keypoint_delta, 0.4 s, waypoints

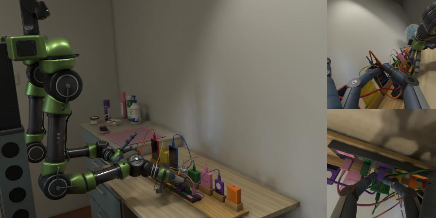R 44 693 1464, 64 64 42, -72 30 63, 55, tips 0 -17 147, 12 102 130, -12 8 144. L -166 595 1654, 89 -30 -34, -9 61 -78, 48, tips 0 10 146, 12 -103 128, -12 -6 144. Base. Camera 748, -1 23 97, 100 5 0

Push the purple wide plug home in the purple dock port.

R500499500490505510512496490t500519492i500501498m500480488 L500500500501491512499510488t500490497i500500500m500519489 B500500500
